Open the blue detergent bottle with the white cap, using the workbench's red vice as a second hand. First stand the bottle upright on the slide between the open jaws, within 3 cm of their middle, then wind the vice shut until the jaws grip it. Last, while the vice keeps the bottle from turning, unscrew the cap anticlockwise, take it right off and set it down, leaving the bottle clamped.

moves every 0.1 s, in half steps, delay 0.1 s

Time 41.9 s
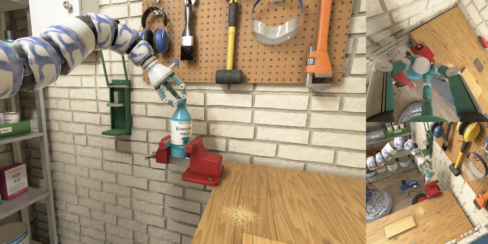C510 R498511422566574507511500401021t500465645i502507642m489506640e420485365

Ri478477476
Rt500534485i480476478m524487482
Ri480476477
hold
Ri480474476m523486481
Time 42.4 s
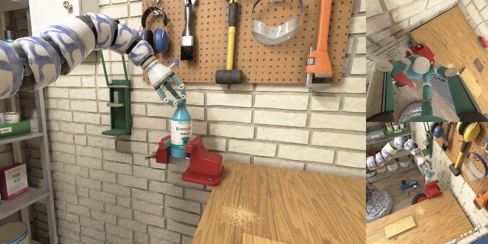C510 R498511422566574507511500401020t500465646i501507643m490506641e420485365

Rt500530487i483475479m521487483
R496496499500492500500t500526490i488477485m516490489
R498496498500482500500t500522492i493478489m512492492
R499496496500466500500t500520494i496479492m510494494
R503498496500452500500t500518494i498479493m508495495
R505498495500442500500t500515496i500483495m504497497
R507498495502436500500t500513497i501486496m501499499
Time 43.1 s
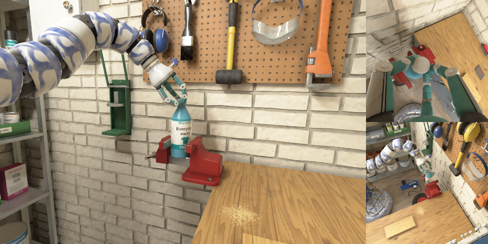C510 R499511422565575516524500403020t500464646i502507644m490506642e424489360

R508498497502434500500t500511497i501487497m499500500
R508498499500432500500i501488497
R510498499500432500500t500515496i500486496m500498500e579520429
R510498501500432500500t500515495i498485495m501498499e584512432
R508500501500432500500t500514496i500487496m500499500
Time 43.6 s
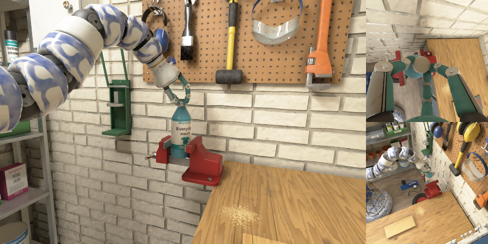C510 R500511423552575542563500422022t500464646i504507645m489507642e436496347

R508500503500432500500t500513496i499485495m501498498
R508498503500432500500t500515496i498484495m503497498
R509498505502432500500t500515495
R509498505502432500500m502497499
R509498505502432500500
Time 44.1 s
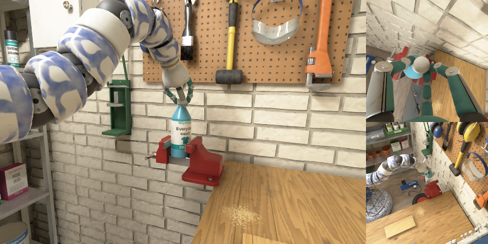C510 R501511424528575560591500458021t500464646i504507644m490506641e452496336

R507498507500432500500
R505498507500432500500
R505498507500434500500
R505498507500438500500
R503498508500448500500
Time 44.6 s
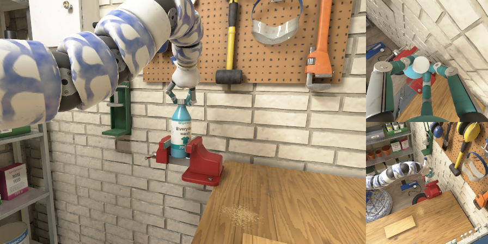C510 R502511425499574567600500502021t500463646i504506644m489505641e468489332

R501498506500462500500t500512497i497493497
R501498504500478500500t500504499i500496499m501500500
Rt500499500i501501500m499501500
R498500500500498500500t500497500i504501500m497502500
R496498501500504500500t500496500i505502500m495503500
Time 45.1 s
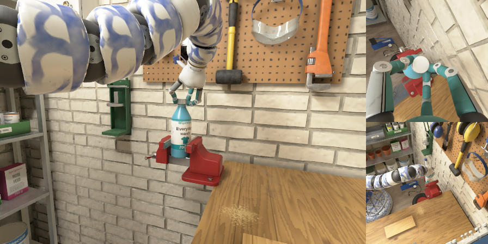C510 R502511426482574564596500527023t500461646i503506644m489505641e477481332

R496498499500512500500t500484500i529514502m479512504
R494498497500522500500i534516502m479513505
R493500495500536500500t500493500i527513501m481512504
R491502493500550500500t500504500i514506500
R491500491500562500500t500509500i504501500m494504501
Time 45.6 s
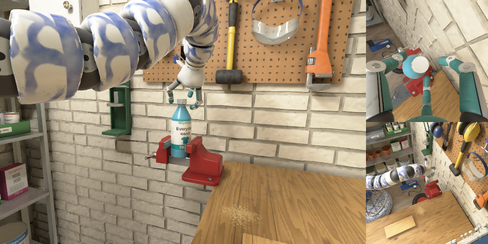C510 R502511426488574566598500518070t500446647i533520646m469518646e474485332

R489498491500570500500t500509500
R489500491500574500500
R487498494500574500500
R487500494500574500500
R487498494500574498500
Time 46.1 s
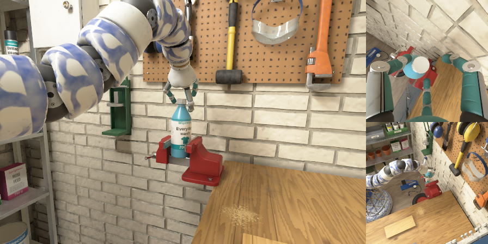C510 R502511424517575564596501473070t500457647i537522646m463521647e457495334

R485496496500574498500e413510546
R486496498500576498500e414500554
R486496498500576498500e416492564
R484496500500576498500e419484569
R484496500500576498500e416476578
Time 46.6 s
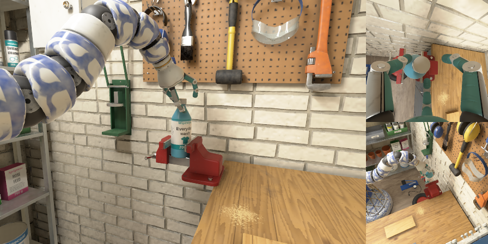C510 R501511423546575548572501431070t500457647i537521646m463521647e441497343

R484496502500574498500e422466583
R486494502500574498500
R484494504500568498500t500506500i495497500m505497500
R486498504498558498500t500512500i490494500m511494500
R488496504498544498500t500505500i496498500m505497500
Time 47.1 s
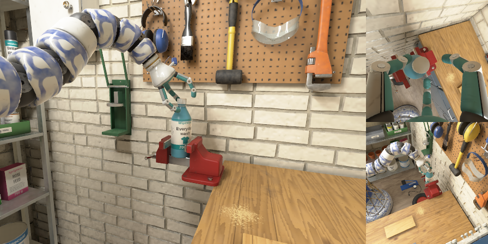C510 R499511422563575521531501405068t500458647i536521646m463521647e426491358

R492496501498528498500t500502500i496498500m505497500
Rt500499499i496498500m505497499
R498498498t500499500m505497500
Ri496498500m505497500
Ri496498500m504498500
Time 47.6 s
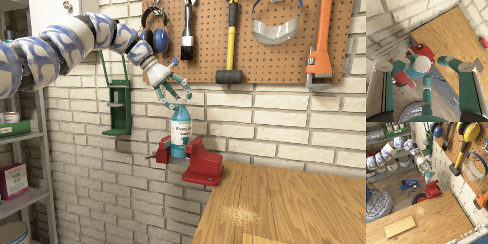C510 R498511422566574507511500401051t500463647i528516646m473515646e420485365

Ri496498500m505497500
Ri496497500m505497500
Ri496497500
Ri496497500m505497500
Ri496498500m505497500
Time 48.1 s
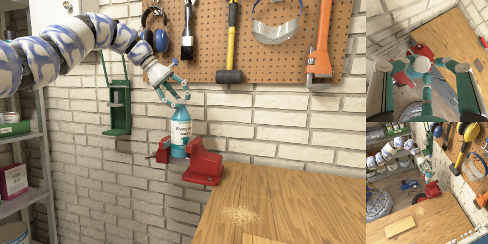C510 R498511423567574507511500401042t500462647i523513646m480512647e420485365

Ri496498500m505497500
Ri496498500m505497500
Ri496498500m505497500
Ri496498500m505497500
Ri496498500m505497500
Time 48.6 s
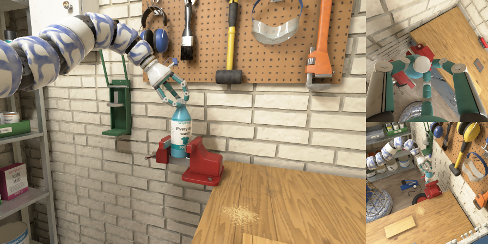C510 R498511423567574507511500401033t500462647i517510646m486508647e420485365

Ri496497500m501500499
Ri496497500m500500499
Ri496497500
Rt500505499i496497498m508495497
R498498498t500510498i491494494m513492494
Rt500514496i486492491m517490491
hold
Ri489492492
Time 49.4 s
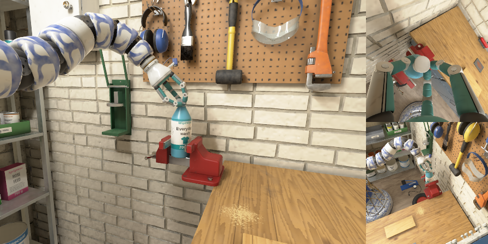C510 R498511422566574507511500401024t500464647i510507646m491507646e420485365

Rm514490491
Rt500513496i489491492
hold
Rm514489491
Rt500514496i489490492m515489490
hold
R500496498500492500500
R502496498500482500500
R504496497500468500500
R505498495500454500500i490490493m514488490
R507498495500444498500
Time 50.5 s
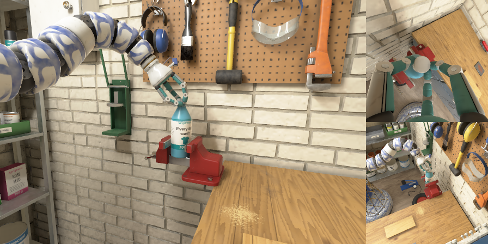C510 R498511423565575512518500402023t500464647i510507645m491507646e422487363

R507498495502436498500e568544422
R510496497502434500500e574536417
R510498499502432500500i491490494e574532423
R510498499500432500500
R510498501500430500500
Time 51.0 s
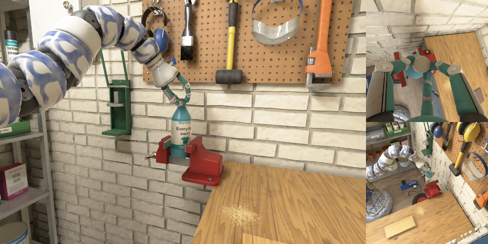C510 R500511423555575537555500417023t500464647i510507645m491506646e434495349

R510498503500430500500
R510498503502430500500i492490493
R509498505502432500500
R509496505502432500500i493490494
R507496507502432500500
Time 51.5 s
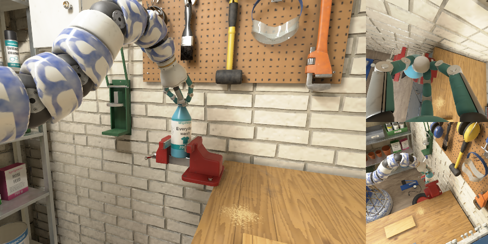C510 R501511423534575557586500450023t500463647i509506645m491506646e449496338

R507496507502430500500
R505496507502430500500
R505496509502432500500i494490495
R503498510502434500500
R503496510502438500500
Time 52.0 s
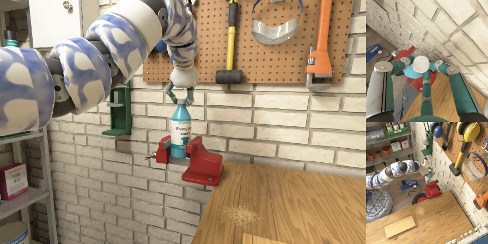C510 R502511425505575566600500493023t500463647i509506645m491505646e465491332

R501498508500446500500
R499498506500458500500t500517495i494492495m511490492
R497498504500474500500
hold
hold
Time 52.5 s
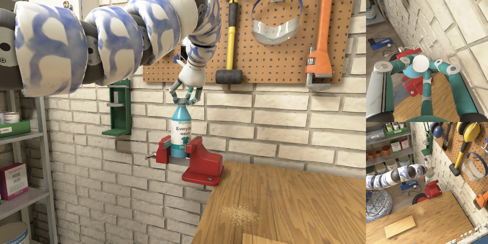C510 R503510426483574565597500526023t500462647i511504645m493504645e477481332

Rm508489493
hold
hold
R496496503
R496492503m507489494
R496486503
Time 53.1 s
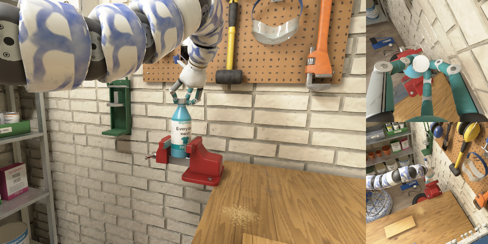C510 R502511426481574564596500528022t500462647i511504645m493505645e477481332

R496484501
R496484501
Rm506488494
hold
hold
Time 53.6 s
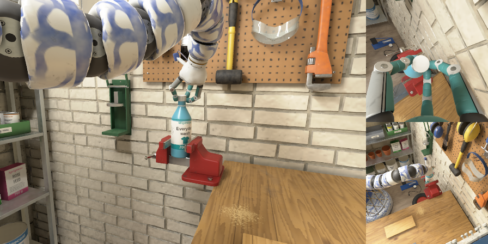C510 R502508426481574564596500528022t500462647i511504645m493505645e478479332

hold
R501480496500502500500
R509464489498506500500i493493495m505487494
R527466464498518500500
R548478439496532501500
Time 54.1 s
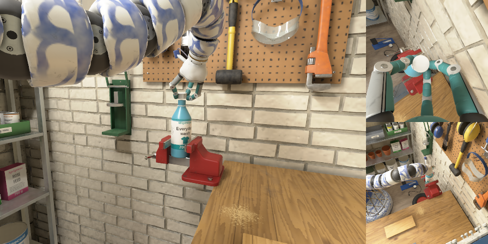C510 R503505425482575564596500527022t500462647i511504645m493504645e478478332

R566494419494542501500
R574504407492548501500
R576506403492550501500
R576508403490550501500
R578508403492550499500
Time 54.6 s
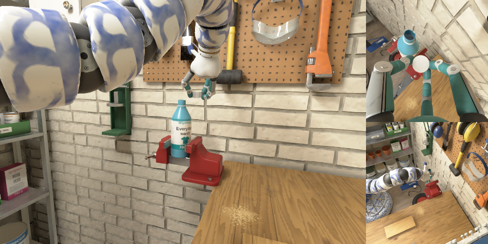C510 R517505409500577564600501498022t500462647i510505645m492504645e479483323

R576514405490550499500
R574524407492550499500
R575532409492550499500
R571550414492550501500
R568564418492550501500e497542462
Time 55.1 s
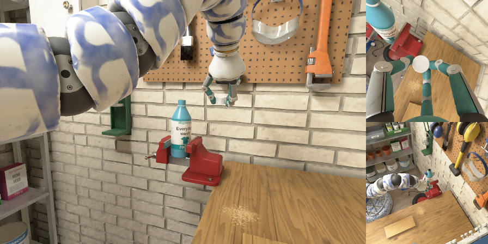C510 R533509391520581556594500465022t500462647i510505645m492504645e479488314

R561584425492548499500
R552604435492546499500
R541622446492540499500
R533630457492536499500
R524636469494532499500
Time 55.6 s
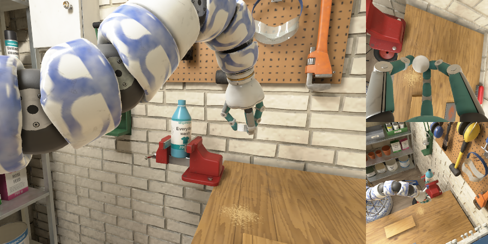C510 R545528377535583543579499439022t500462647i510505645m492504645e477498308

R517644474494530499500
R513646478496528499500
R512642482496526499500
R510628487496522499500
R507616489496516499500
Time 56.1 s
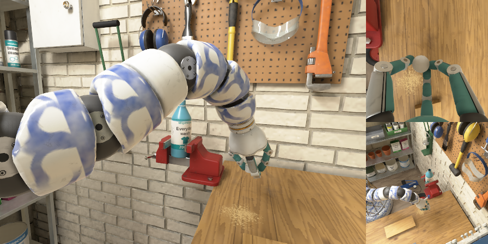C510 R550555371543585532565496424022t500462647i510505645m492504645e471513307

R503596494498510498500
R497578496
R496552499
hold
hold
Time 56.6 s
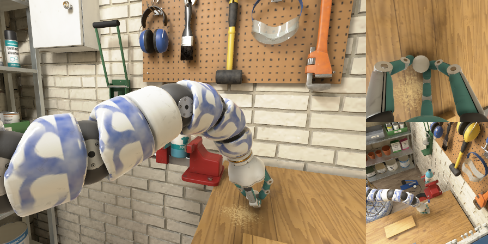C510 R551572370544585529561495421022t500462647i510505645m492504645e468521308

hold
hold
R498498502
hold
hold
R496498503
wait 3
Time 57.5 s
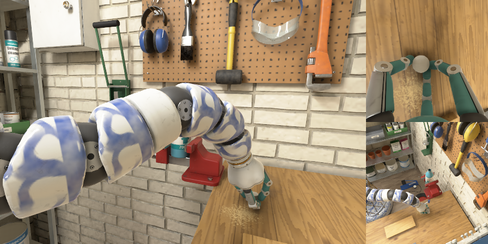C510 R550573370545585529561495421022t500462647i510505645m492504645e467521308

R498500502
hold
R498504500
R498504500
R498506500
R498506500
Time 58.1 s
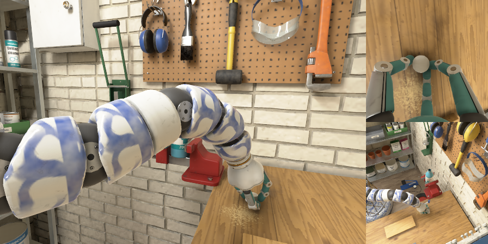C510 R550574370545585529561495421022t500462647i510505645m492504645e467521309

R498506500
R498498500
hold
hold
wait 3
Rt500514496i495494497m505491496
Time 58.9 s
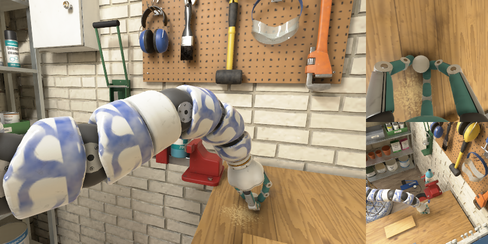C510 R550574370544585529561495421022t500462647i510505645m492504645e467522308

R498498500500498500500t500506499i498497499m502496499
Rt500499500i501500500m499500500
R498496500t500497500i502501500m498501500
Rt500495500i504502500m496502500
R498494500t500486499i523513500m477512500
